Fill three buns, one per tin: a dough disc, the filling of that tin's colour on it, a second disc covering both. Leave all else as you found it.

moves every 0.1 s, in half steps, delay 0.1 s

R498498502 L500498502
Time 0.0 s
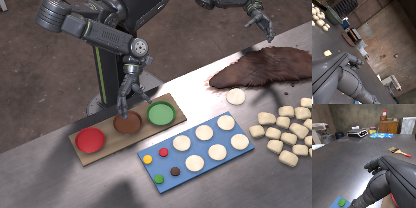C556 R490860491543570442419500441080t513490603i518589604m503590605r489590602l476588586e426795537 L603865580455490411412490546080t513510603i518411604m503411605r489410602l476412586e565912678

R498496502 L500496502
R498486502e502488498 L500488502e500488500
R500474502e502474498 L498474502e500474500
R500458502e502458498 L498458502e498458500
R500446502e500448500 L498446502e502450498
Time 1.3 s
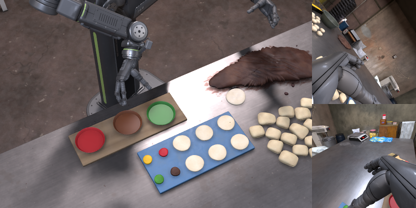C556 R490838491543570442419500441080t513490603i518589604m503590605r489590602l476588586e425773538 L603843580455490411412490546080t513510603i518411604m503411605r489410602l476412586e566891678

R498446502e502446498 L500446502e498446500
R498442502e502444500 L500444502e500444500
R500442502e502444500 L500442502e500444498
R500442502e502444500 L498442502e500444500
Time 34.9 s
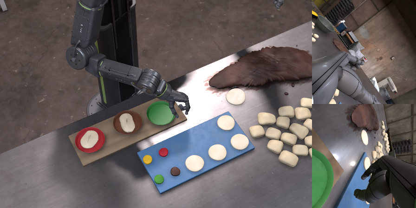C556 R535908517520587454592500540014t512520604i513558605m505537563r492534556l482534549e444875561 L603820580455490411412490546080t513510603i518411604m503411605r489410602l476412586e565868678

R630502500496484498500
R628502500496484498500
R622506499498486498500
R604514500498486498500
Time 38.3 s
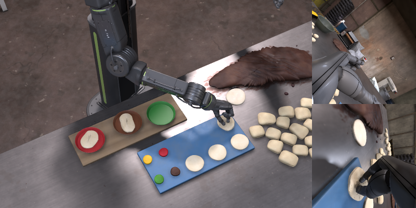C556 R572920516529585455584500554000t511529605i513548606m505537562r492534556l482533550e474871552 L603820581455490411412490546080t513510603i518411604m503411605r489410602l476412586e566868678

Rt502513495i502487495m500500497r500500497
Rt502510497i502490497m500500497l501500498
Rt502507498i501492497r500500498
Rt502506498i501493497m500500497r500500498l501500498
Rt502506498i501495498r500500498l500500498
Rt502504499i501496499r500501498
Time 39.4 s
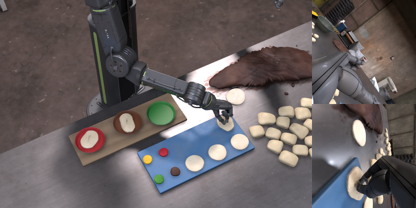C556 R571918516528585455584500554000t512531604i514545605m505537556r492535550l482534545e474871552 L603821580455490411412490546080t513510603i518411604m503411605r489410602l476412586e566868678

R459422507502500500500
R425428514
R392448520504498502500e397512504
R368472524504498502500
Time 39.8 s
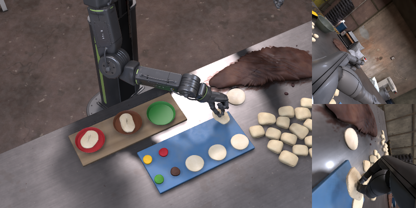C556 R562906518528585456584500554000t512531604i514545605m505537556r492535550l482534545e463872551 L603821581455490411412490546080t513510603i518411604m503411605r489410602l476412586e565868678

R356488527504498502500
R352496527506498504500
R352498527
R352500527506498504500e362466522
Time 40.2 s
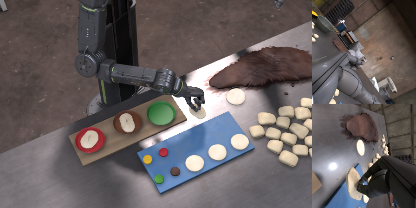C556 R538905522527587459584500555000t512531604i514545605m505537556r492535550l482534545e440871553 L603820580455490411412490546080t513510603i518411604m503411605r489410602l476412586e566868678

R351500529506498504500e362456528
R362512528
R380534523504498502500
R410554517
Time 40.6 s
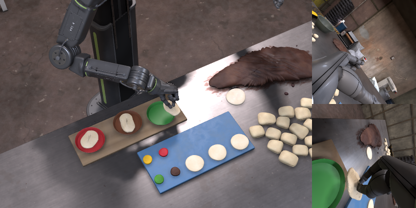C556 R516907527526588461583500555000t512531604i514545605m505537556r492535550l482534545e419864558 L603820580455490411412490546080t513510603i518411604m503411605r489410602l476412586e566868678

R445564510502500502500
R474556504
R492542501
R498524502
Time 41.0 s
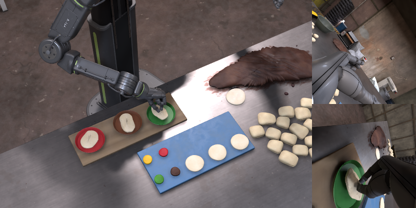C556 R509916528526589462583500556000t512531604i514545605m505537556r492535550l482534545e414862560 L603820580455490411412490546080t513510603i518411604m503411605r489410602l476412586e566868678

hold
hold
R498500502
hold
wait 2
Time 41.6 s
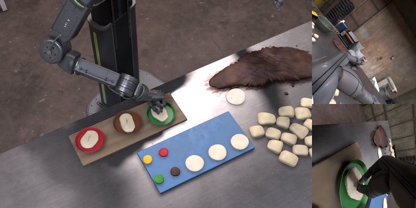C556 R509918528526589462583500555000t512531604i514545605m505537556r492535550l482534545e415862561 L603820580455490411412490546080t513510603i518411604m503411605r489410602l476412586e566868678

hold
R498496502t501504499i500496499m500500501r500500501l500500501
R500494502t501501500i500501500m500501503r500499504l500499503
R500490500t501499500i500504500m500500504r500499503
R500486500t501498500i500505500m500500505
R498480500i499504500m500499504r500500502l500500501e498498500
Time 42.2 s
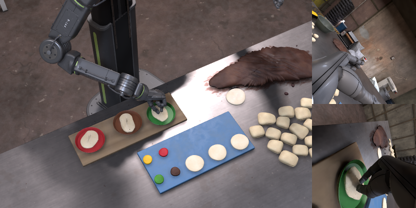C556 R509917528525589462583500555000t513530604i514548605m505537560r492534553l482533548e414862560 L603820580455490411412490546080t513510603i518411604m503411605r489410602l476412586e566868678

R498472502i499502500m500500502l500500501e496498500
R498466502m500500501l500500501e494496498
R498462502r500500502l500500502e494494496
R498464502
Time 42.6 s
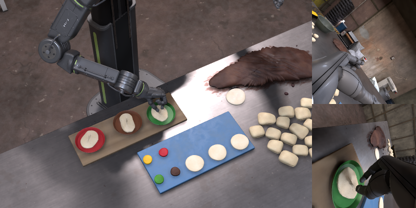C556 R509912528525589462583500555001t513529604i513549605m505537562r492534555l482533549e413861560 L603820580455490411412490546080t513510603i518411604m503411605r489410602l476412586e566868678

R500474502
hold
hold
hold
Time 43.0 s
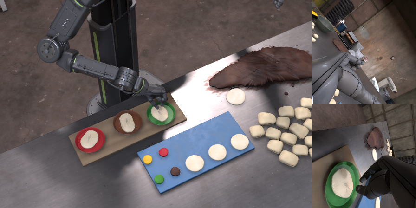C556 R509908528525589462583500555001t513529604i513549605m505537562r492534556l482533550e413861560 L603820580455490411412490546080t513510603i518411604m503411605r489410602l476412586e566868678

hold
R499496490500504500500t500496500i500504500
R500494476500508500500
R501490456498516500500
R503490438498524498500
R506492416496532498500
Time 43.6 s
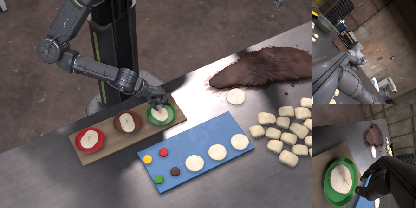C556 R509908523523589460586500551006t513526604i513553605m505537562r492534556l482533550e414861559 L603820580455490411412490546080t513510603i518411604m503411605r489410602l476412586e566868678

R506496400496538498500
R506500390496540500500
R506502388496542500500e555528488
R506506388496542500500
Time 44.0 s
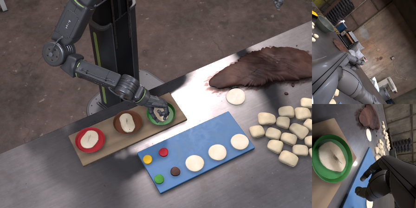C556 R510907507515588455595500532007t513525604i513553605m505537562r492534556l482533550e421865556 L603820580455490411412490546080t513510603i518411604m503411605r489410602l476412586e566868678

R506512394496540498500
R505520412496534500500
R503530432496526500500
R503530460496516500500
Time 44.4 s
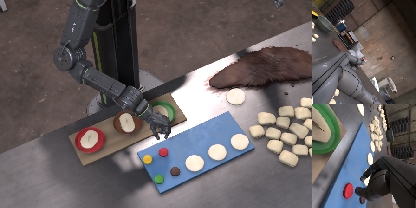C556 R511910490506587451599500511007t513525604i513553605m505537562r492534556l482533550e430868554 L603820580455490411412490546080t513510603i518411604m503411605r489410602l476412586e566868678

R501528482498508500500
R500518494
hold
R498502502
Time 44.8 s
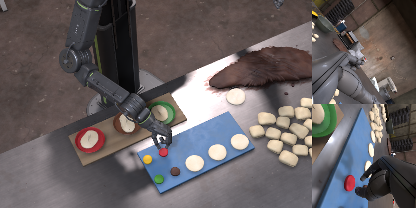C556 R511914486503587450600500506007t513525604i513553605m505537562r492534556l482533550e433869554 L603820580455490411412490546080t513510603i518411604m503411605r489410602l476412586e566868678

hold
hold
hold
R500506500
R498514500
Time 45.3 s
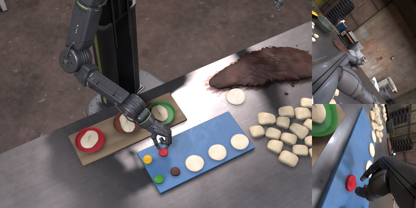C556 R511915486503587450600500506007t513525604i513553605m505537562r492534556l482533550e432869554 L603820580455490411412490546080t513510603i518411604m503411605r489410602l476412586e566868678

R498524498
R498530498
R498526500
R498518500
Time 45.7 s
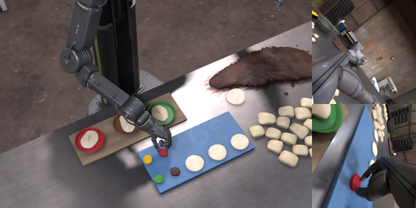C556 R511919485503587450600500506007t513525604i513553605m505537562r492534556l482533550e433869554 L603820580455490411412490546080t513510603i518411604m503411605r489410602l476412586e566868678

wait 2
Rt500499501i499500500
R500502500t500502500i500498500
Rt500504500i500495500
Rt500505500
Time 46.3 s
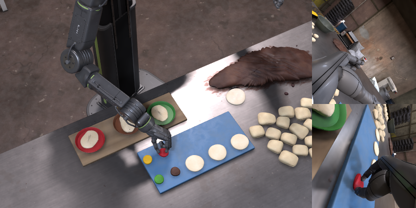C556 R511920485503587450600500506007t512525604i513553605m505537562r492534556l482533550e434869554 L603820580455490411412490546080t513510603i518411604m503411605r489410602l476412586e566868678

Rt500505500i501494500
Rt500503500i500497500
Rt501505498i501493498r500500499l500500499
Rt502510497i502488496m500500497r500500497l500500498
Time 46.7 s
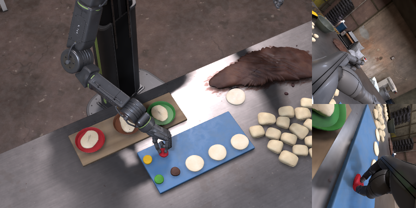C556 R511920485503587450600500506001t512529605i513549606m505537562r492534556l482533550e434869554 L603820580455490411412490546080t513510603i518411604m503411605r489410602l476412586e566868678

Rl501500498
Rl501500498
Rt501507498m500500497r500500498l501501498
Rr500500498
Rm500500497r499500498l500500498
Rm500500497r499500498l500500498
